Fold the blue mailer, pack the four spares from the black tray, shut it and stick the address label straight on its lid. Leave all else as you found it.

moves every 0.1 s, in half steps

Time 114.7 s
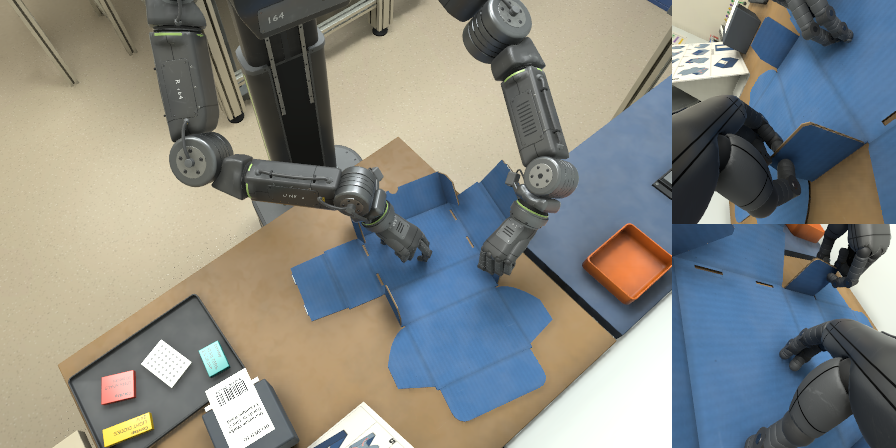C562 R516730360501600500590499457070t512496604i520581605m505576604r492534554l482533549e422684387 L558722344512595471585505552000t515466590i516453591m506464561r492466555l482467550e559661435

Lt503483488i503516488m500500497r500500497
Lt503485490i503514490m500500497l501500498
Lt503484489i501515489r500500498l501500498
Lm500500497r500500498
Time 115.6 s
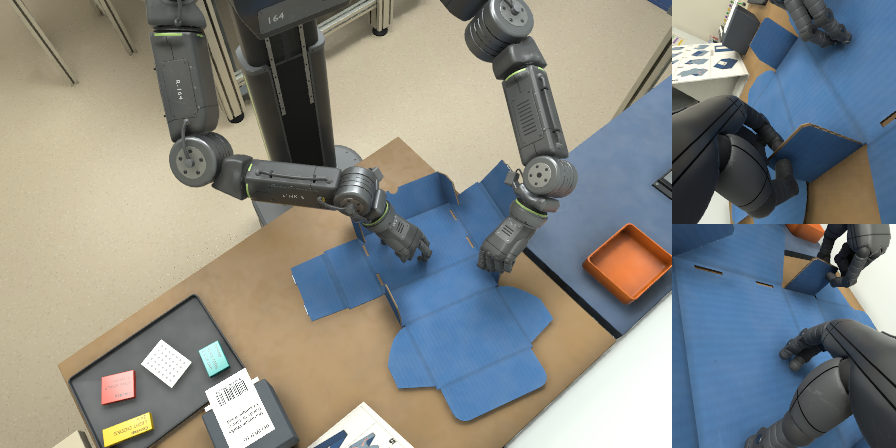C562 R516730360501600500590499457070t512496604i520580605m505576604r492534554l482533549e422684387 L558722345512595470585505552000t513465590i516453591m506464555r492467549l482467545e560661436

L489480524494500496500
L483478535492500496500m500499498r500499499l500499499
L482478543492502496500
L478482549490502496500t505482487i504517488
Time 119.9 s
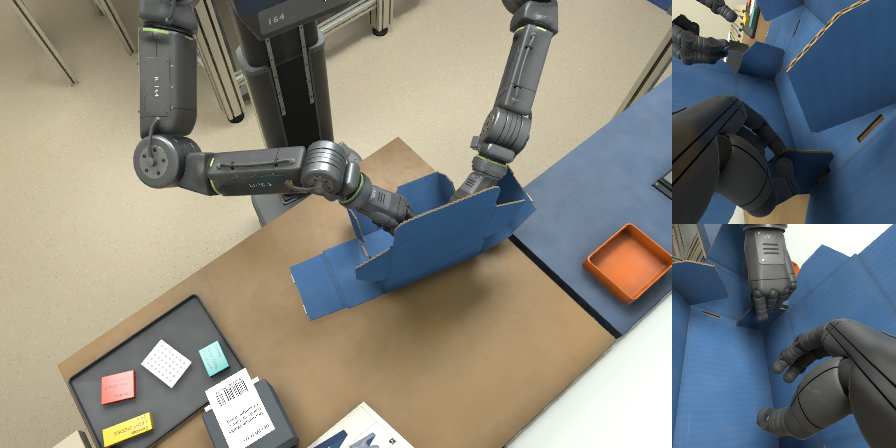C562 R508706362512599493598487482032t512517605i520561605m505562605r492534555l482533550e408677382 L547722366519587454587507548000t514465589i515453592m506463553r491464547l482465543e580659463

R456498508487456481500
R456498510487456481500
R456498508489456480500
R456498508489456480500
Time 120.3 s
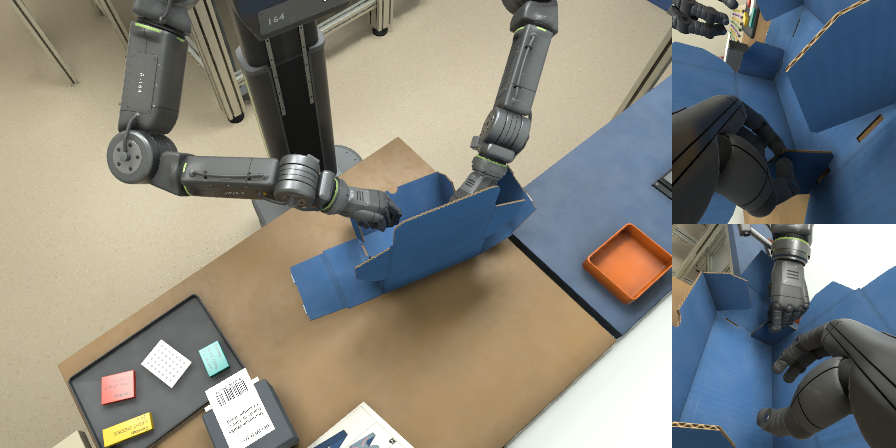C562 R501706363524597491597477508032t512517605i520561605m505562605r492534555l482533550e397674383 L547722366519587454587507548000t514465589i515453592m506463553r491464547l482465543e580659463

R456498508487456481500
R456500508487456481500
R462516506489462484500
R472540505494472488500
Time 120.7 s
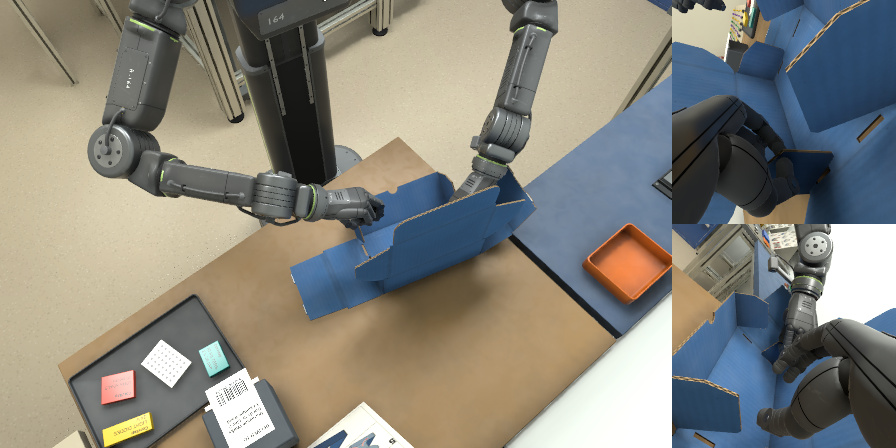C562 R495706364536593491589468532032t512517605i520561605m505562605r492534555l482533550e390673385 L547722366519587454587507548000t514465589i515453592m506463553r491464547l482465543e580659463

R484558503496484492500
R492570502498492496500
R496556502 Lt505484491i505519483
R498534502
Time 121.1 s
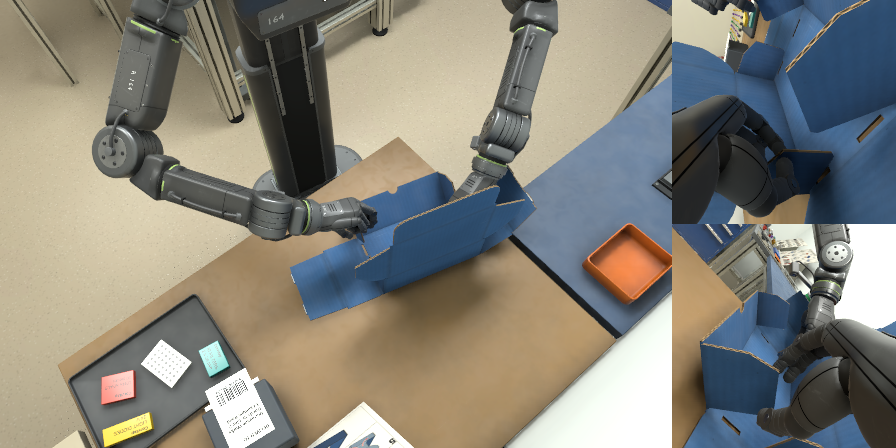C562 R493716364540591492585466539032t512517605i520561605m505562605r492534555l482533550e390677388 L547722366519587454587507548000t514465589i515453592m506463553r491464547l482465543e580659463

hold
hold
hold
hold
Rt501505500i500496500m500496500
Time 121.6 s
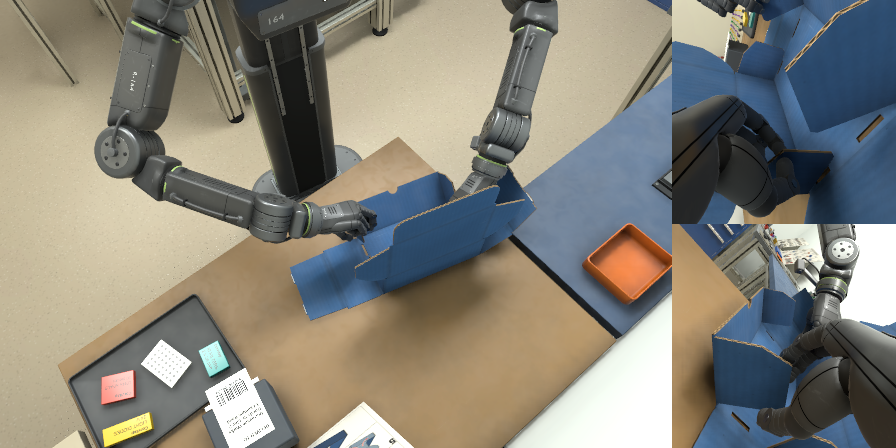C562 R493718364540591492585466539032t512517605i520561605m505562605r492534555l482533550e390677388 L547722366519587454587507548000t514465589i516453592m506463553r491464547l482465543e580659463

Rt501506500i500495500m500495500
Rm500495500
Rt500505500i500495500m500494500
Rt500504500i500495500m500495500
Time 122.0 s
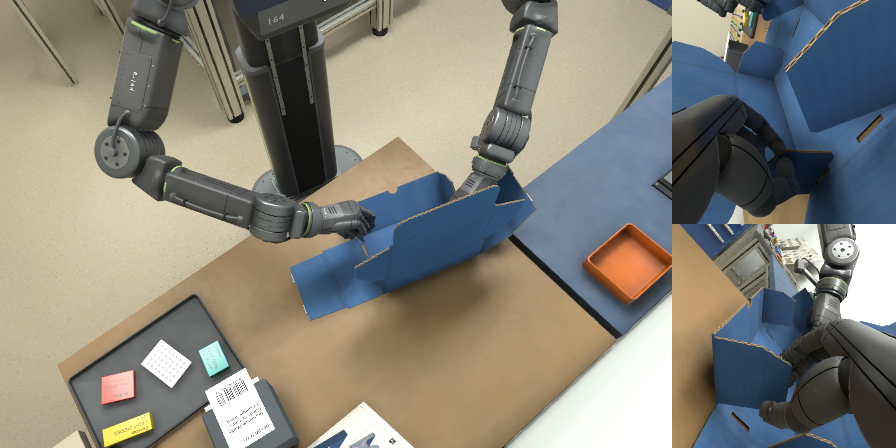C562 R493718364540591492585466539019t513523605i520555605m505555606r492534555l482533550e390677388 L547722366519587454587507548000t514465589i516453592m506463553r491464547l482465543e580659463

Rt500504500i500495500m500494500
Rt500505500i500495500m500494500
Rt500505500i500495500m500494500
Rt500505500i500495500m500494500
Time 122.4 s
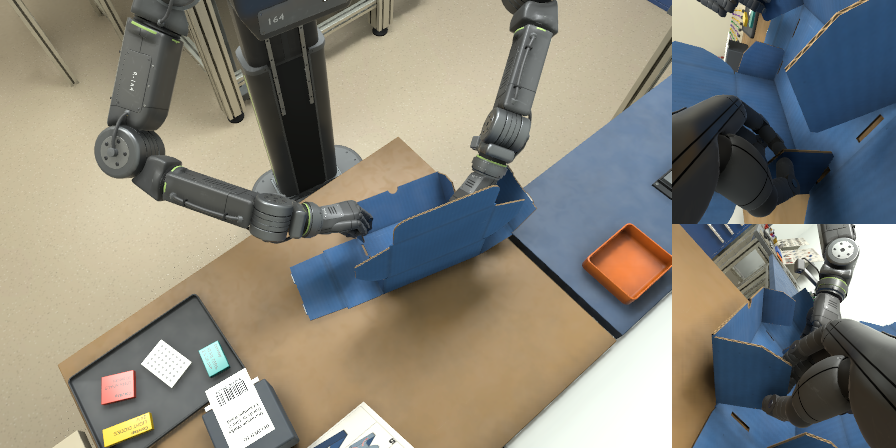C562 R493718364540591492585466539007t513529605i520549605m505548606r492534555l482533550e390677388 L547722366519587454587507548000t514465589i516453592m506463553r491464547l482465543e580659463

Rt500505500i500495500m500494500
Rt500505500i500495500m500495500
Rt500505500i500495500
Rt500506498i499498499m500496498
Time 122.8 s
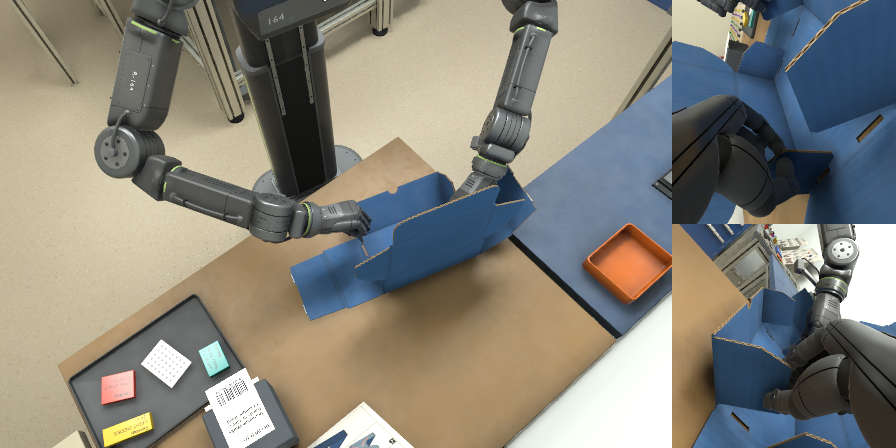C562 R493717364540591492585466539001t513531605i520545606m505544607r492534555l482533550e390677388 L547722366519587454587507548000t514465589i516453592m506463553r491464547l482465543e580659463

Rt501514494i498495497m499493495r500500498l500500498
Rt502521490i498492495m499490493
Rr500500497
Rt502520491i498491496m499489494l500500498
Rt502519492r500500498
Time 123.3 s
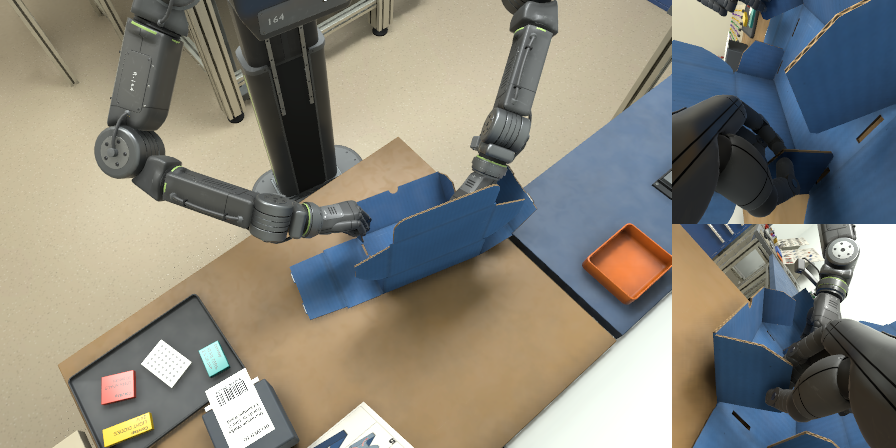C562 R493718364540591492585466539000t513534604i520545605m505544605r492534553l482533547e390677388 L547722366519587454587507548000t514465589i516453592m506463553r491464547l482465543e580659463

Rr500500498l501500498
Rr500500498l501501498 Lt505484492
hold
Rr500500498l500500498
hold
R504502496502500502500
R508506488506500502500r500501498l500501499
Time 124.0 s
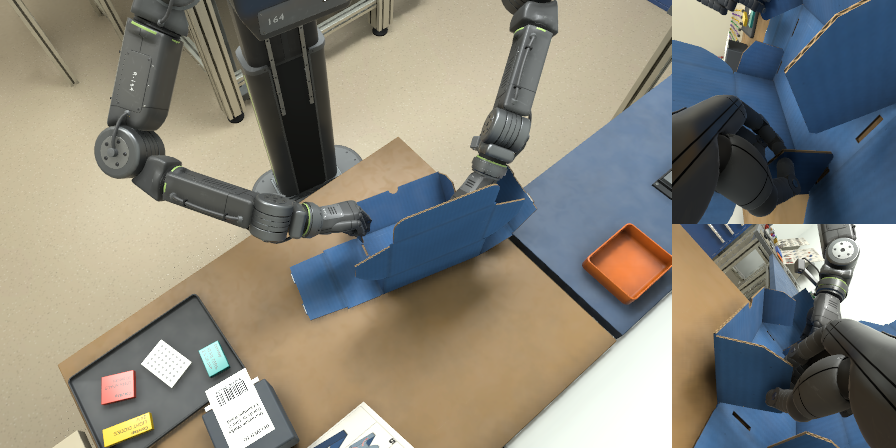C562 R493718364540591492585466539000t513534604i519544605m505544605r492534549l482534544e390677388 L547722366519587454587507548000t515465590i516453592m506463553r491464547l482465543e580659463

R511510480510500504500
R513514471516500505500
R515518469518500507500
R513522469518500509500
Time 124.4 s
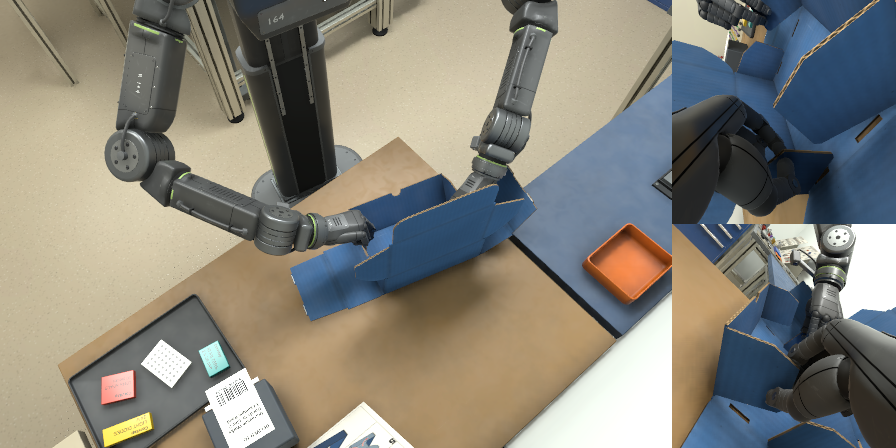C562 R494720360537593500586465537000t513534604i519544605m505544606r492535548l482535543e396678387 L547722366519587454587507548000t515465590i516453592m506463553r491464547l482465543e580659463

R513524473516500507500i499491497m500488493r499501499l500500499
R511524478514500507500
R507522482512500506500
R505520486510502506500
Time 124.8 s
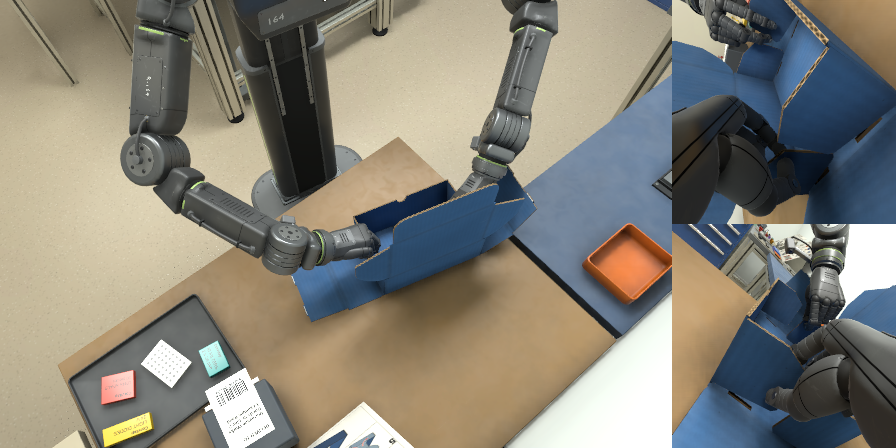C562 R496723357533594509588466534000t514534604i521545605m501544606r491535547l482535543e403679385 L547722366519587454587507549000t515465590i516453592m506463553r491464547l482465543e580659463

R504518492508502504500t500518492i497491496m503487492r500501500
R502518496
R502518500
R500518502
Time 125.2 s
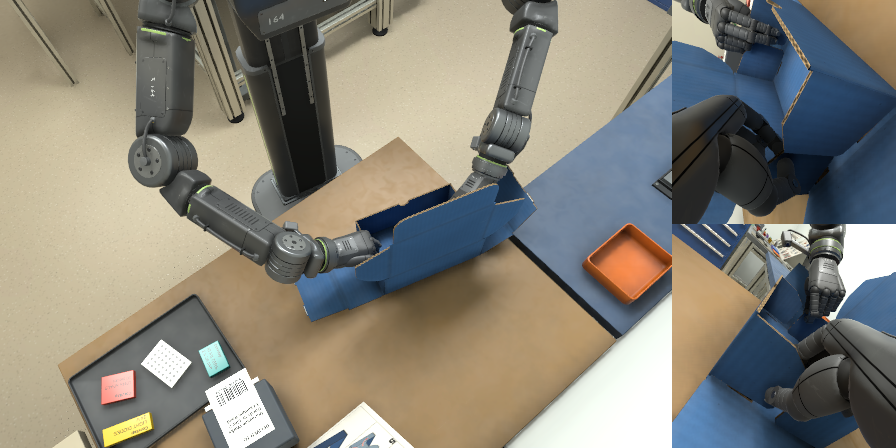C562 R497725355532594512588466532000t514535604i520545605m507545606r491536547l482535542e406679384 L548722366519587454587507548000t515465590i516453592m506463553r491464547l482465543e580659463

hold
R498518502 Li505519482
hold
Rt501519492m497489494
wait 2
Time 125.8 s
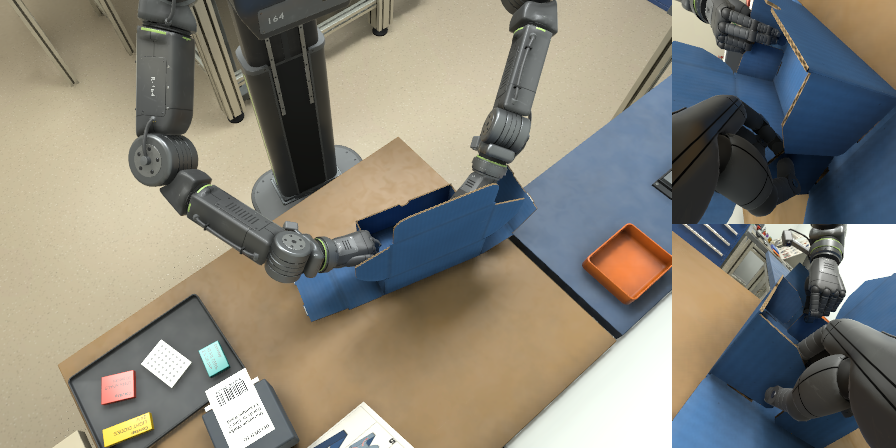C562 R497725355532594511588466532000t515535604i520545605m508545606r491536547l482535542e406679384 L548722366519587454587507549000t515465590i516453592m506463553r491464547l482465543e579659462

L498502498t503489495i503514489
L496504498t501497499i501504498
Lt500501500i500499500
L496502498t500502500i500498500
L496490500t500502500i499497500
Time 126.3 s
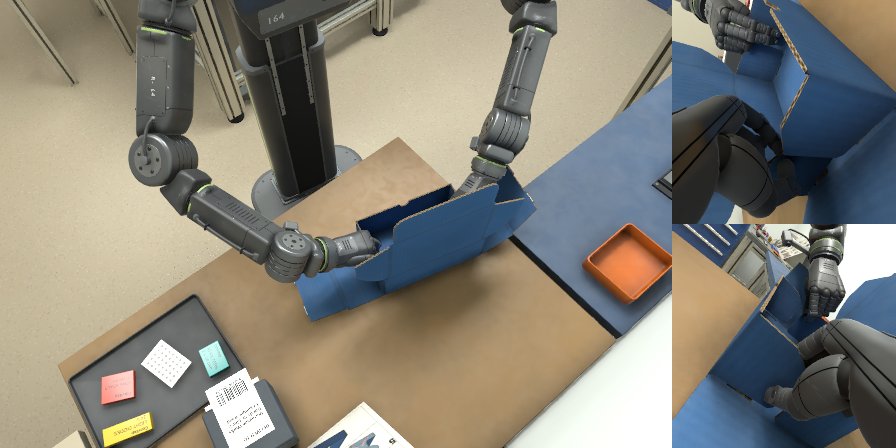C562 R497725355532594511588466532000t515535604i520545605m508545606r491536547l482535542e406679384 L547723366519587454587507549000t514466590i516452592m506463553r491464547l482465543e579659462

L496474504t500503500i499497500
L496444508t500508501i499494500m500501502r500500501l500500501
L498418512t500514501i499489500m500500505r500502505l500502504
L507400516502500504500t499517500i498485499m500500505r500501504l500501503
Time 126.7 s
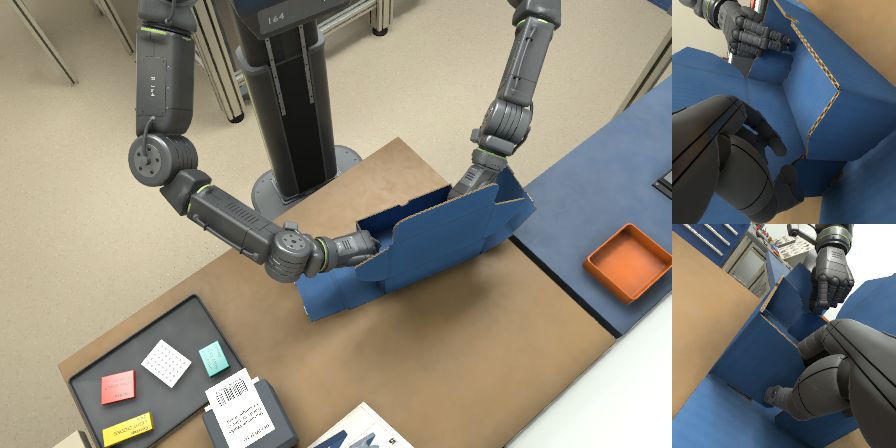C562 R497725355532594511588466532000t515535604i520545605m508545606r491536547l482535542e406679384 L547715368519587454587506549006t514474591i515446592m506463554r491465548l481466544e581656464

L519396523504498510500t499514500i499487499m500500505r500502504l501501505
L543416532511496522500t499509500m500500505r500501504
L566440543515494531500t499504499r500501504l501501503
L582462549520492539500m499500503r500499503l500501502
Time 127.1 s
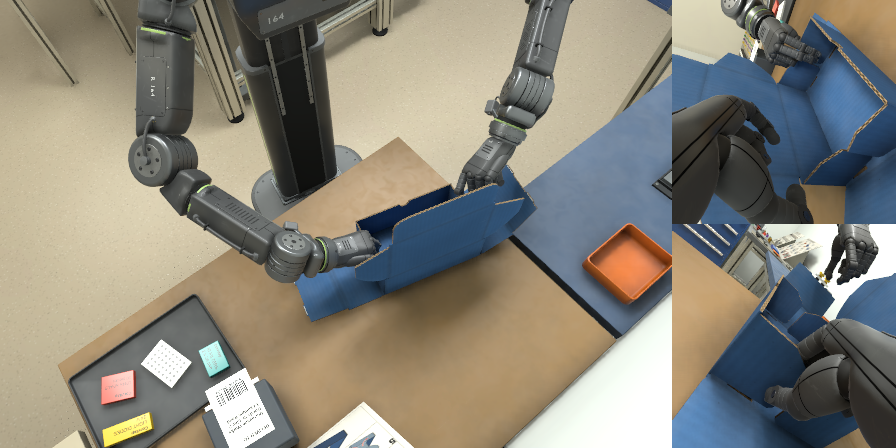C562 R497725355532594511588466532000t515535604i520545605m508545606r491536547l482535542e406679384 L552701373512590458585512551027t513487591i514433591m506463561r492467554l482467548e585650471

L590472550520492543500r500500502l500500501e512494548
L594478550520490543500l500500501
L594478550520490543500
L592480550522490543500
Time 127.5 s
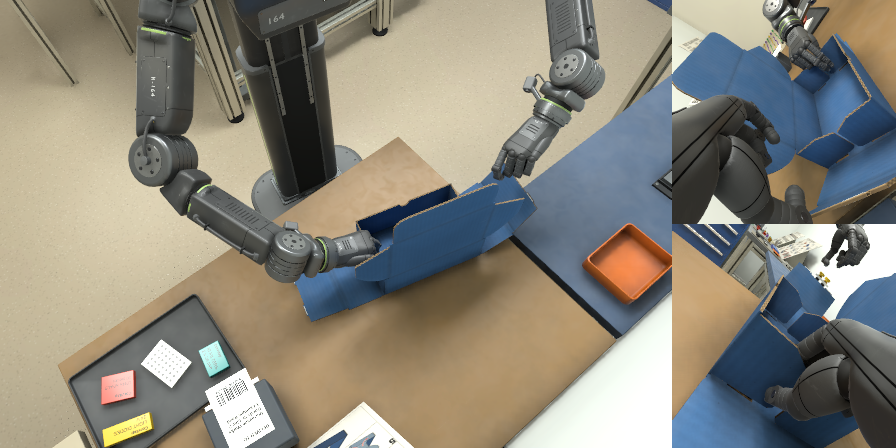C562 R497725355532594511588466532000t515535604i520545605m508545606r491536547l482535542e406679384 L566697381492595469578525557027t513488590i514433591m505463562r492467556l482467550e587649478

L586480549520492541500
L561486534513494529500
L535492519
hold
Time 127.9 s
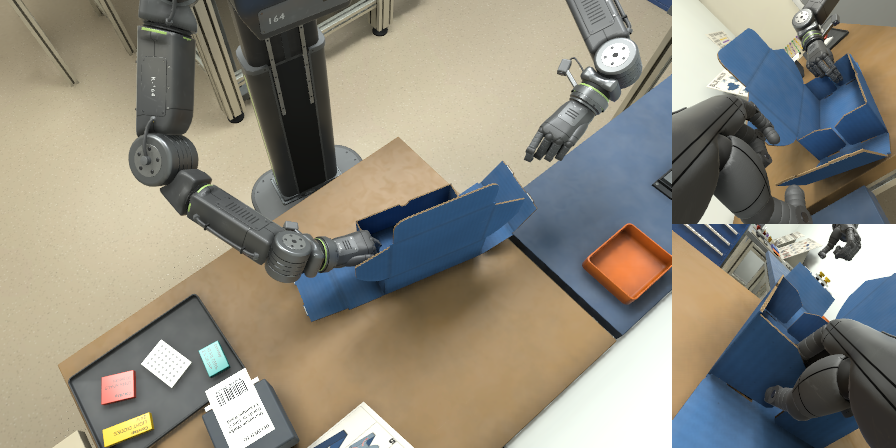C562 R497725355532594511588466532000t515535604i520545605m508545606r491536547l482535542e406679384 L577695388475594476570534562027t513488590i514433591m505463562r492467556l482467550e587650481

L502500500502500502500
hold
L498500498
hold
Lt500501501i499499502m500500501
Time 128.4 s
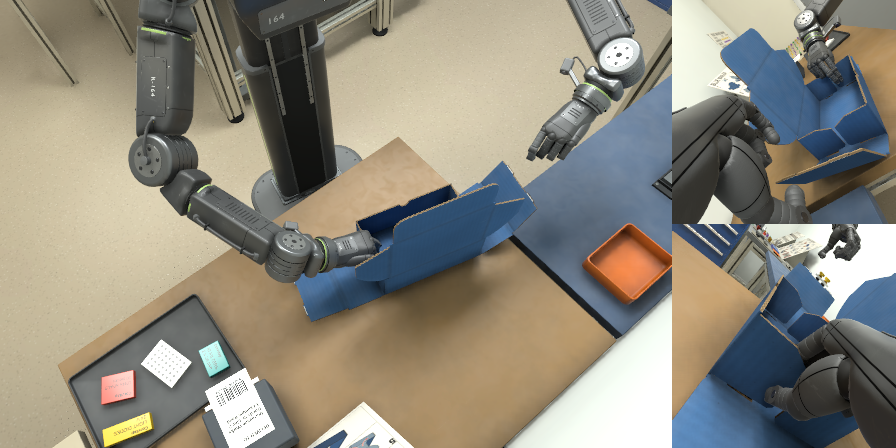C562 R497725355532594511588466532000t515535604i520545605m508545606r491536547l482535542e406679384 L578694388475594477570534563027t513488590i514433591m505463562r492467556l482467550e587650480

Lt501504506i500495508m500500510
Lt502510512i502486513m499490528
Lt499517512i505481511m500465540
Lt500518507m500453533
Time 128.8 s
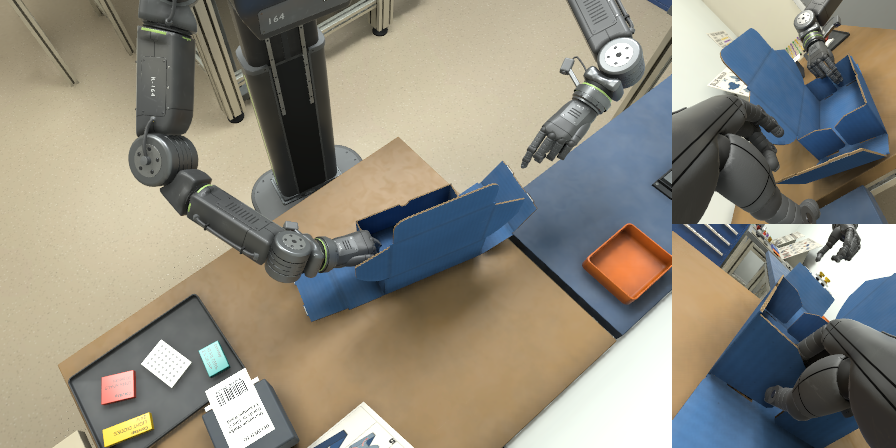C562 R497725355532594511588466532000t515535604i520545605m508545606r491536547l482535542e406679384 L578694388475594477570534563058t513501603i516415605m504446597r492467556l482467550e587650480

Lt501513502i505495501m501457516
Lt500506500i503498499m501475502
Lt499503500m501489499
hold
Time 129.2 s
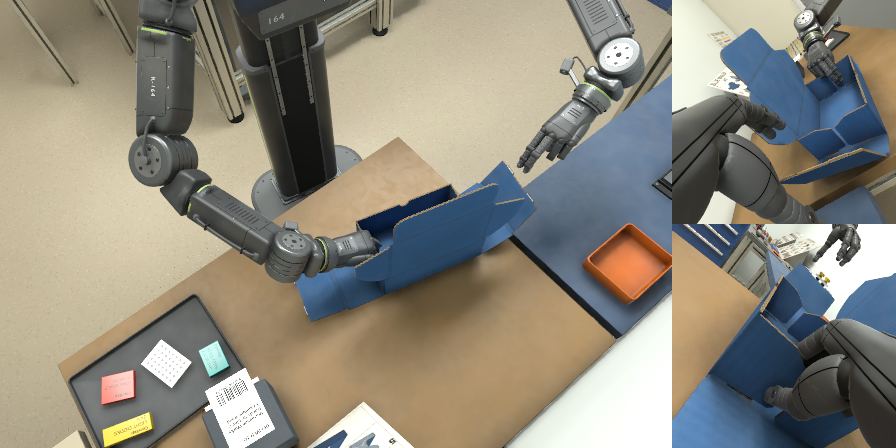C562 R497725355532594511588466532000t515535604i520545605m508545606r491536547l482535542e406679384 L578694388475594477570534563081t513511603i520411604m505411605r492467556l482467550e587650480

Li500499500
hold
L500504502t500497501i500508501m500504500
L508518508498500502500t500491501i500514501m500510500
L519534515496500504500t500489501i500515501m500513500
L525546519494500506500t500489500i500513500m500513500
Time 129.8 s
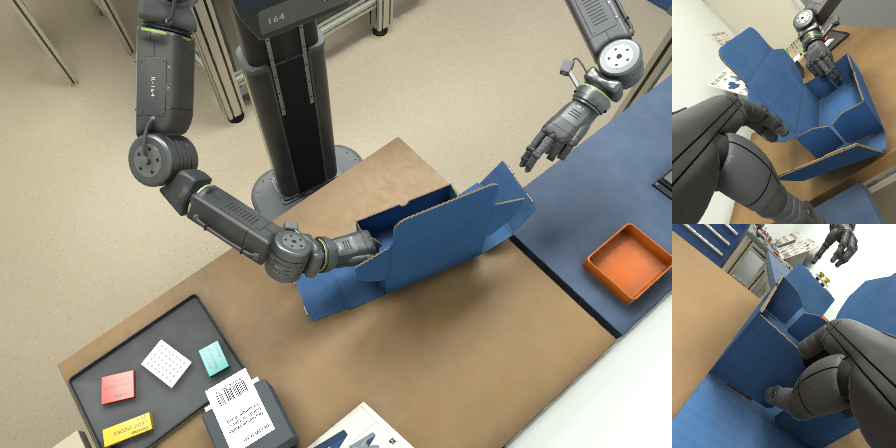C562 R497725355532594511588466532000t515535604i520545605m508545606r491536547l482535542e406679384 L579697389474594476570535562070t513503605i520423605m505419605r492467556l482467550e587651481

L525548519494500506500t500489500i500506500m500512500
L521550515494500506500t500488500i500505500m500510500e494520494
L517552513t500493500i500504500m500505500
L512552511496500504500t500495500m500503500
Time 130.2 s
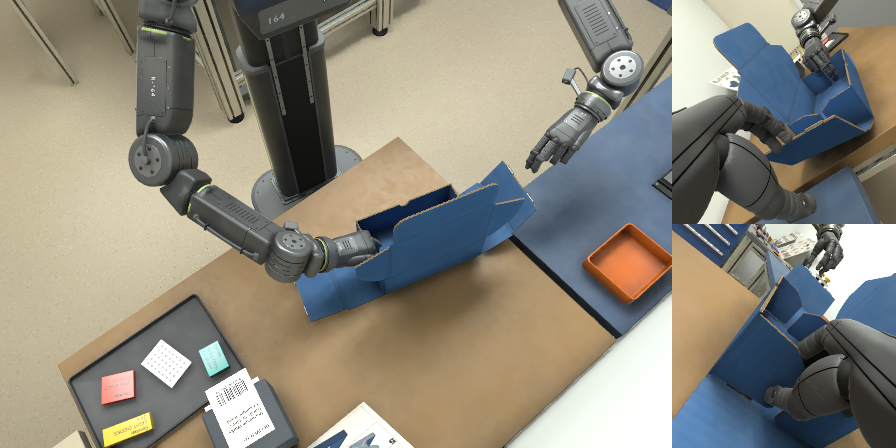C562 R497725355532594511588466532000t515535604i520545605m508545606r491536547l482535542e406679384 L583705392470592473568540561047t513491604i520431605m505432605r492467556l482467550e586654481

L508552508496500504500t500496500m500502500
L498550502t501484498i500508499m500508498r500499498l500500498
L490548496t500496500i500502500m500502500r500499500l501500500
L482544491t500502500i500499500m500499500
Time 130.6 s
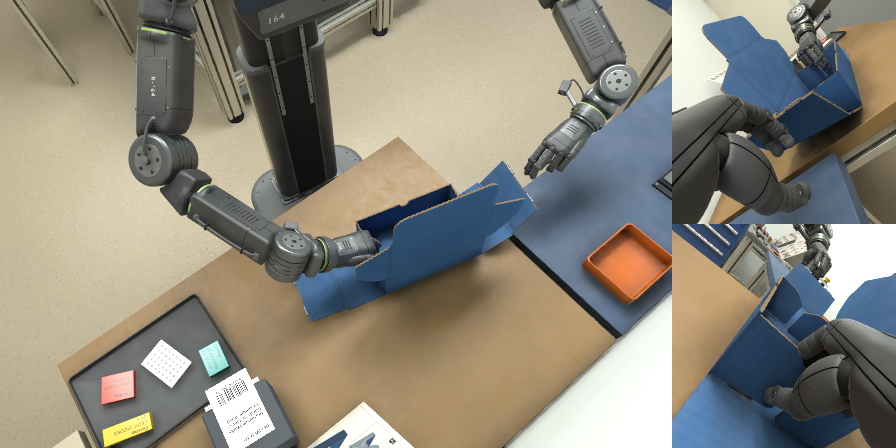C562 R497725355532594511588466532000t515535604i520545605m508545606r491536547l482535542e406679384 L583713393468590472567543560031t513480604i520437605m505437604r492466554l482467549e584659479

L480542489502500498500r500500501l500500501
L475542487
L475542487
L473540487502500498500
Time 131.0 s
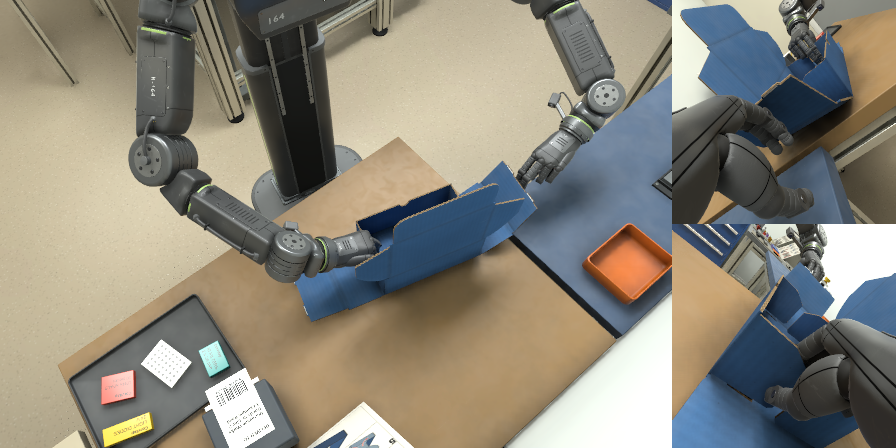C562 R497725355532594511588466532000t515535604i520545605m508545606r491536547l482535542e406679384 L580720391469591472568542561041t513488604i520434605m505434605r492466555l482467550e582663476

L471534485
L463520481496504504500
L455502478490508510500
L455476476487514515500
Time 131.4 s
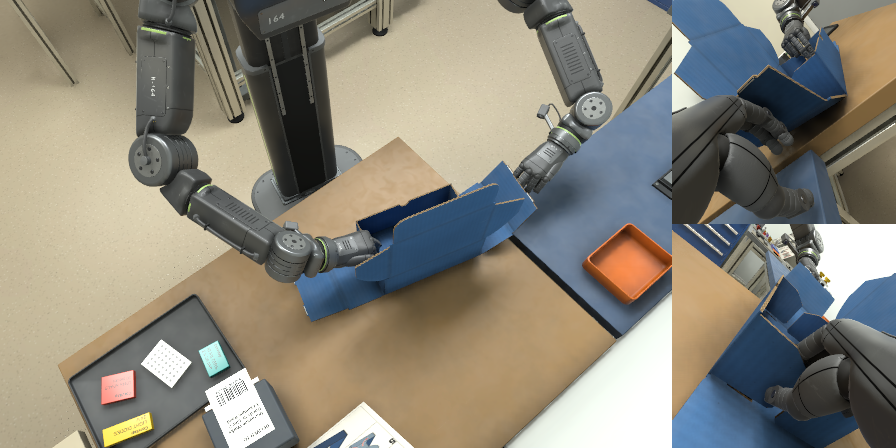C562 R497725355532594511588466532000t515535604i520545605m508545606r491536547l482535542e406679384 L574724388467590471568544559042t513488604i520434605m505433605r492466555l482467550e580666474

L455458476485520519500
L455448474487522519500
L449446470489524516500
L443452468491524516500
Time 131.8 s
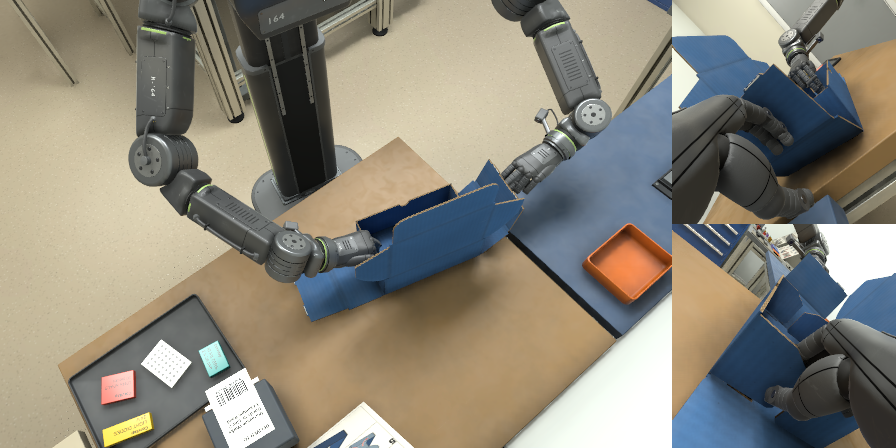C562 R497725355532594511588466532000t515535604i520545605m508545606r491536547l482535542e406679384 L566717384455584469569555547042t513488604i520434605m505434605r492466555l482467550e578667469

L434460465491524516500m500500501
L424472463492524512500m500496501
L420484461496522508500
L425496465498518504500m501496501
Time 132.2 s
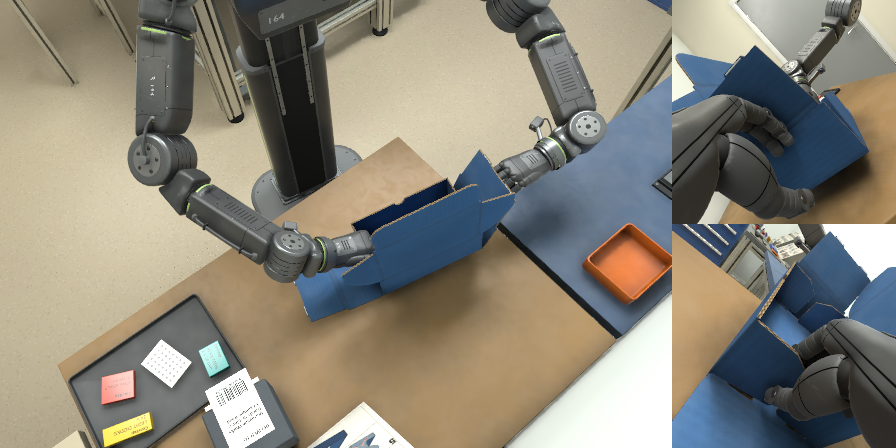C562 R496725355533594510588465532000t514535604i520544605m508545606r491536547l482534541e405679385 L556711379445578472570562535041t513488604i520434605m505435605r492466555l482467550e575668462

L435506471500514502500m501496500
L447510478500512500500
L455514484
L465512485502506498500m500494501
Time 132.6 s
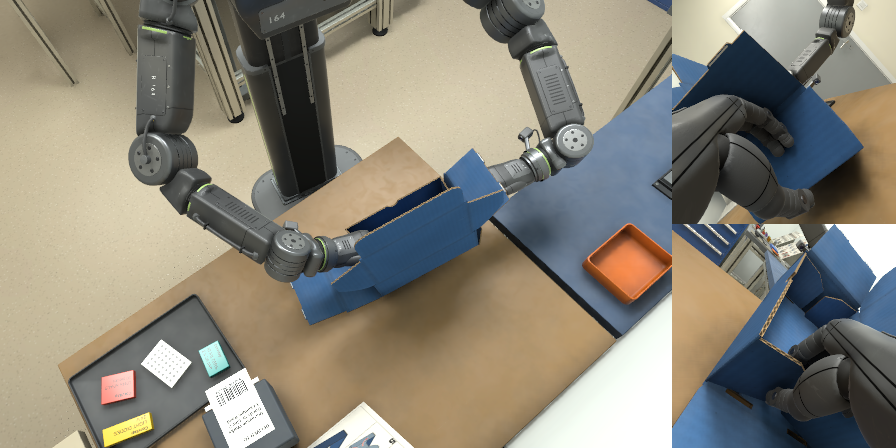C562 R497725355533594510588466532000t512534604i519542604m508546606r491536547l482535542e405680385 L548711376441577475571564530040t513488604i520435605m506436604r492466555l482467550e571670457

Li501498501m500493502
Lm500493502
Li501497501m500492502
hold
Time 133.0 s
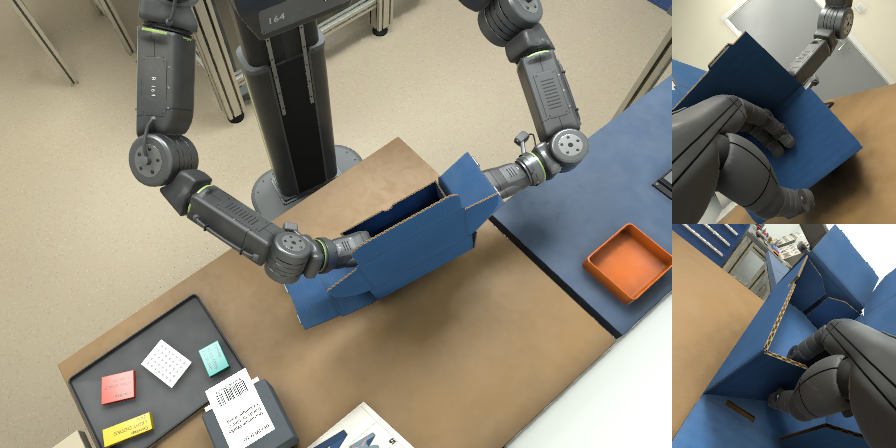C562 R496726355532594512588466532000t510534604i519541604m508546606r491536547l482535542e406679384 L546711375441577476571564529040t513488604i520435606m505436605r492466555l482467550e570670456

Li501496500m500491501
Lm500491501
Rt505521490i499494497m496486493 Li501495500m500490501
R496514500496500492500t507528484i498490495m496483490
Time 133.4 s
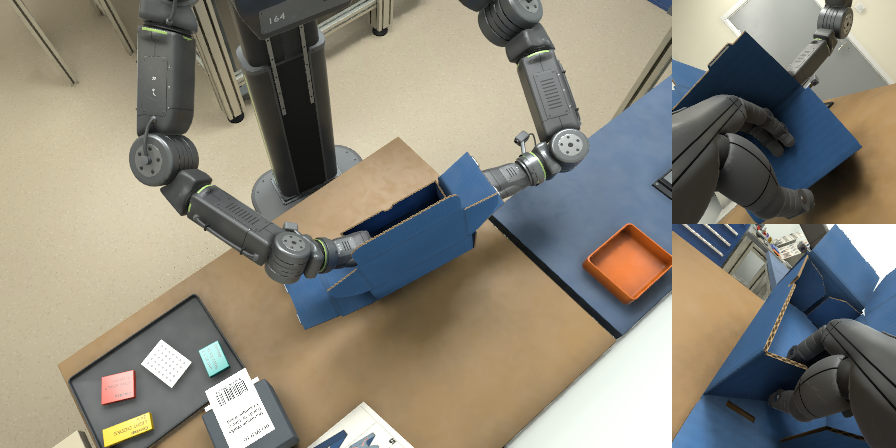C562 R496726355532594512588466532000t509534604i519540603m507546606r491536547l482535542e406679384 L546711375441577476571564529041t513488604i520435605m505435605r492466555l482467550e570670456

R492514498491500482500t507529484m496482490
R488514496487500473500 Li500495500m500490501
R486514497485500469500i496493496
R484514495487500471500 L490504498
